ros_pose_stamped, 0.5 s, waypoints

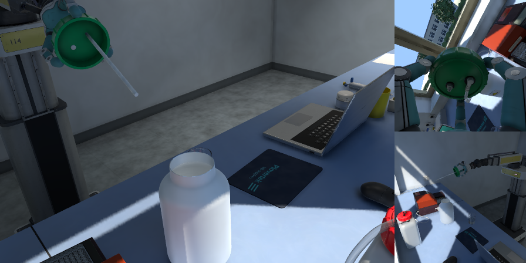R 817 -83 456, 96 -15 -24, -24 4 -97, 90, tips 0 -55 146, 44 26 146, -46 27 146. Camera 1446 -327 593, -69 55 -47, 65 76 -7
pose: {position: {x: 0.8174, y: -0.0834, z: 0.4557}, orientation: {x: -0.512, y: 0.600, z: -0.468, w: 0.399}}
gripper: {position: 0.0903}
thumb: {thumb_x: 0.0000, thumb_y: -0.0554, thumb_z: 0.1460}
index: {index_x: 0.0437, index_y: 0.0261, index_z: 0.1462}
middle: {middle_x: -0.0455, middle_y: 0.0273, middle_z: 0.1463}

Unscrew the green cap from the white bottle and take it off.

pose: {position: {x: 0.8172, y: -0.0831, z: 0.3243}, orientation: {x: -0.516, y: 0.604, z: -0.462, w: 0.394}}
gripper: {position: 0.0753}
thumb: {thumb_x: 0.0000, thumb_y: -0.0126, thumb_z: 0.1350}
index: {index_x: -0.0090, index_y: -0.0042, index_z: 0.1192}
middle: {middle_x: 0.0072, middle_y: -0.0041, middle_z: 0.1203}
